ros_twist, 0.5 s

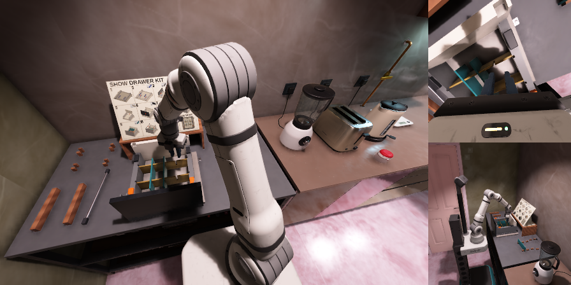R 499 209 180, 0 1 -100, -40 -92 -1, 22. Base. Camera 3 133 739, 68 -15 -71, -21 -98 0

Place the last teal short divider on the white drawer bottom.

twist: {linear: {x: 0.060, y: -0.260, z: -0.019}, angular: {x: 0.00, y: 0.00, z: -0.75}}
gripper: {position: 0.022}
cmd_vel: {linear: {x: 0.000, y: 0.000}, angular: {z: 0.000}}
